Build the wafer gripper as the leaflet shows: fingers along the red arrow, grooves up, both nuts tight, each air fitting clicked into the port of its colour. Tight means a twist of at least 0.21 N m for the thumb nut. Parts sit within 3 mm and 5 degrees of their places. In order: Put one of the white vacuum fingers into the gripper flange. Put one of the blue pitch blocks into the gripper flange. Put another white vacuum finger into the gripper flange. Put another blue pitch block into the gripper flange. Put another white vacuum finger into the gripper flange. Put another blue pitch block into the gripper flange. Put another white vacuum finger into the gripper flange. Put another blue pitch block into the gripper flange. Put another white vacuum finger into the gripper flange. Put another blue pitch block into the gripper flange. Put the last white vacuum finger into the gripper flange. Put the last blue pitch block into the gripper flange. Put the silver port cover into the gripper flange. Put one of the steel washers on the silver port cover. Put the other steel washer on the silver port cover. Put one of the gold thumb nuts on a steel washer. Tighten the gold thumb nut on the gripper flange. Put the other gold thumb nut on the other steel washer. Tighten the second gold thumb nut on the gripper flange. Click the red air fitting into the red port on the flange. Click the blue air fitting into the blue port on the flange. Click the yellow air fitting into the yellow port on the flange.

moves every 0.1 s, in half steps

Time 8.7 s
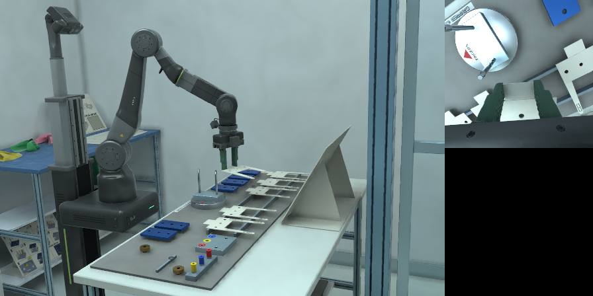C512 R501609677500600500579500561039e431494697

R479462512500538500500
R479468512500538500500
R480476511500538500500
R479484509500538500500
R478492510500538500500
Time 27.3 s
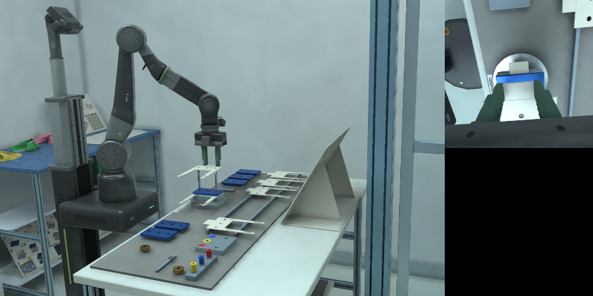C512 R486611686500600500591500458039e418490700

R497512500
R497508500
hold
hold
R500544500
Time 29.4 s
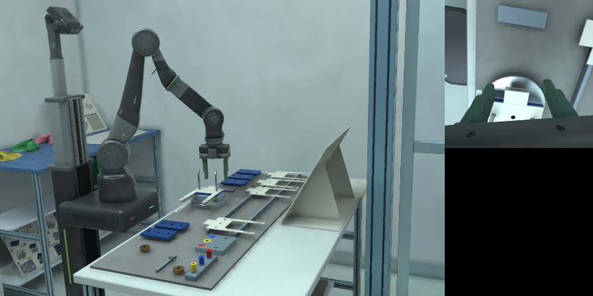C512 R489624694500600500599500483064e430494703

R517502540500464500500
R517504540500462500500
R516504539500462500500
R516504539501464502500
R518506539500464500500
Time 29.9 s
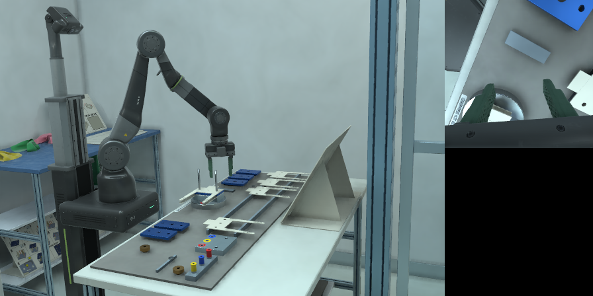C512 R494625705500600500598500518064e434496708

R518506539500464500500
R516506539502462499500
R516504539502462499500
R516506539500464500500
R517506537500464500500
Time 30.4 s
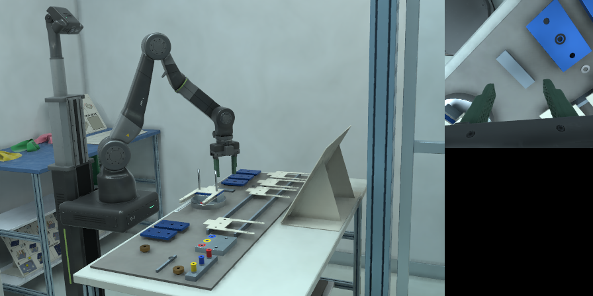C512 R499627715500600499587500550064e438498713

R518504539500464500500
R516504539501464502500
R516506539503462500500
R516506539502462499500
R517506540500464500500
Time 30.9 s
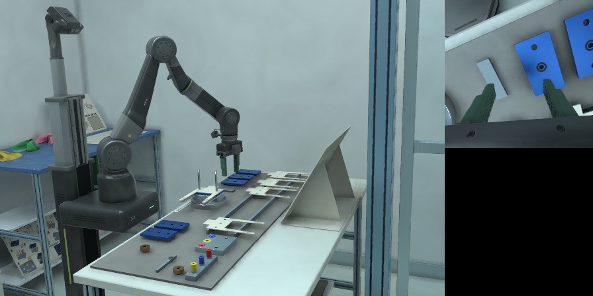C512 R504629726500600500564500576064e441501718

R516504539500464500500
R517504537502464499500
R515504534502466499500
R509502521500478500500
R501500507
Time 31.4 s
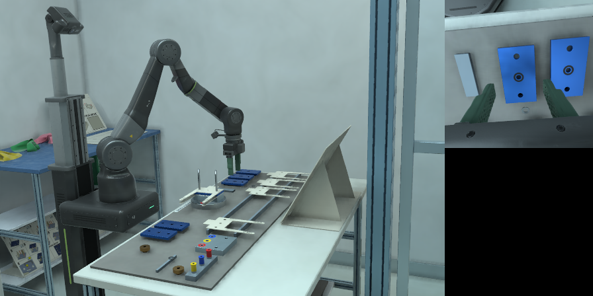C512 R507630734500600499542501591064e445504723

hold
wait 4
R498498497
hold
hold
hold
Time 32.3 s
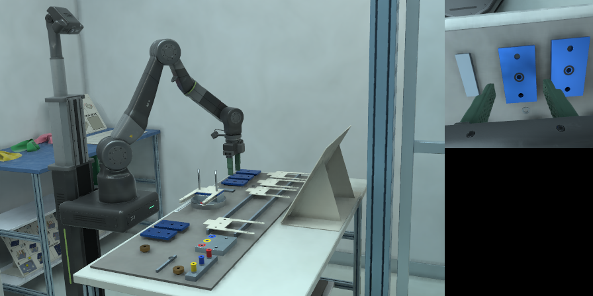C512 R507630734500600500542500591064e445504723

R499526498
R499550498
R499554498
R499538498
R498520497
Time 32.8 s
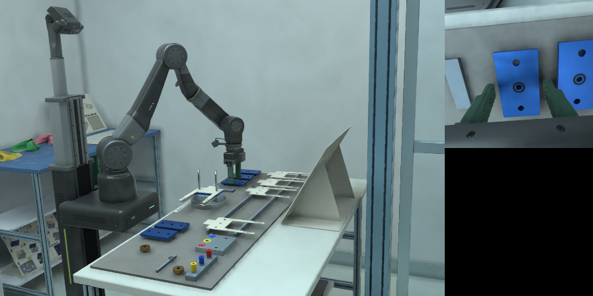C512 R507640734500600500542501591064e451508726

hold
R497498500
R497498500500500500460
R497498500500500500460
R499500498500500500460
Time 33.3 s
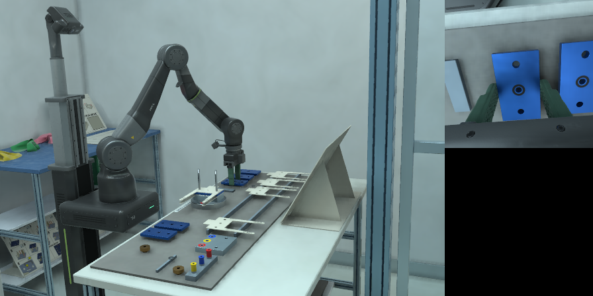C512 R507641734500600500542501591055e451509726

R499500498502500499460
R499500498502500499490
R499500498500500500490
R499500498500500500490
hold
hold
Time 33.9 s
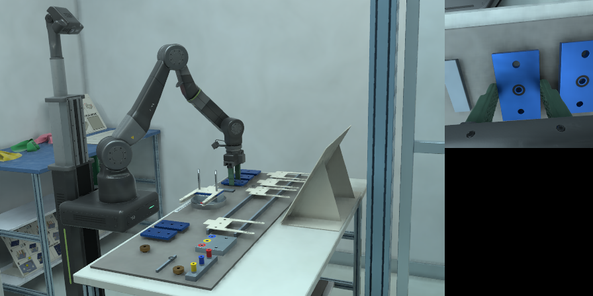C512 R507641734500600500542500591055e451509726

hold
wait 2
R494476489
R487454477
R479438458
R472436443
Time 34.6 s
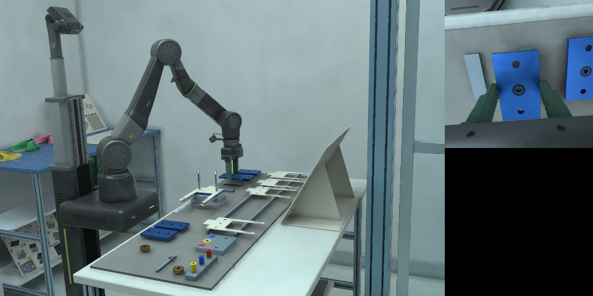C512 R505631728500600500542500591055e445504722

R467432429
R463432425
R462434420
R461436419
R461442416
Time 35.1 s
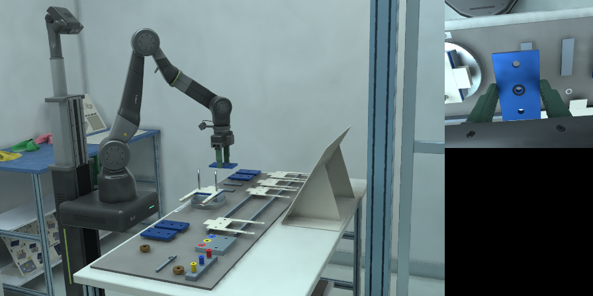C512 R495614707500600501542499591055e428494708

R459448413
R457458411
R457470411
R461484416
R466496425
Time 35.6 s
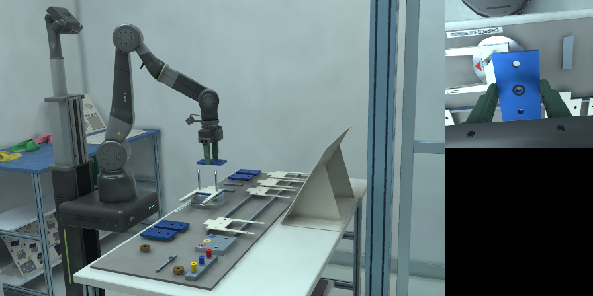C512 R485606685500600501542499591055e415490700

R471506438
R478510451
R488506472
hold
hold
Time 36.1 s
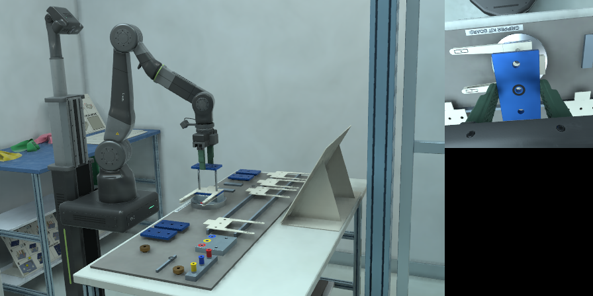C512 R481608676500600500542500591055e414489698

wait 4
R500500500
hold
hold
hold
R498504501
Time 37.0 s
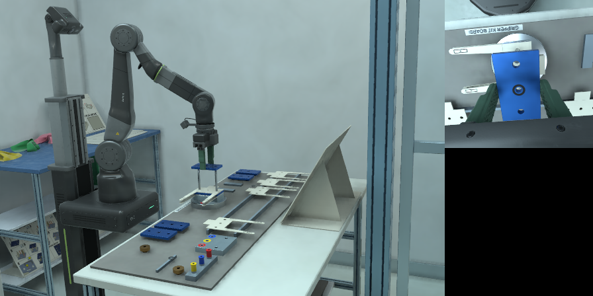C512 R481608676500600500542500591055e414489698

R498510501500498500500
R498512501
R499512498
hold
hold
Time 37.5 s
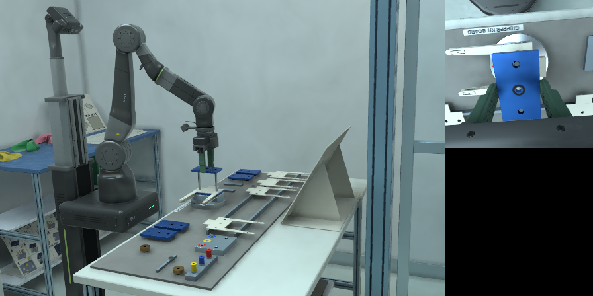C512 R481611676500600500542500591055e416490697

R498498501
hold
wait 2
R499544498
R499584498
R500588500
